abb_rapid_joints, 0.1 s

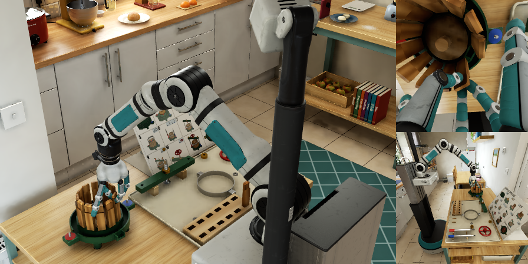R joints -7 48 86 0 47 156, 666 74 159, 0 0 -100, -86 -51 0, 6, tips 0 -11 146, 99 -32 140, 7 10 146, -6 9 146, -100 -33 140. Torso joints 864. Base. Camera -493 864 1251, 60 -61 -52, -72 -70 0
MoveAbsJ [-6.8,47.5,85.6,0.2,46.8,155.8], vmax, fine, tool0;
g_MoveTo 6.2;
Set_thumb [0.0,-10.6,146.2];
Set_index [99.3,-32.5,140.4];
Set_middle [6.7,9.7,146.2];
Set_ring [-6.3,8.9,146.4];
Set_little [-100.5,-32.6,139.6];
Set_torso [863.5];
Set_base [0.0,0.0,0.0];

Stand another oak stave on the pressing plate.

MoveAbsJ [-6.8,48.0,85.8,0.2,46.2,155.8], vmax, fine, tool0;
g_MoveTo 0.0;
Set_thumb [0.0,1.0,139.7];
Set_index [99.6,-32.7,140.6];
Set_middle [0.0,-0.1,139.5];
Set_ring [-0.1,-1.9,139.4];
Set_little [-100.3,-32.5,140.1];
Set_base [-0.1,-0.1,0.0];
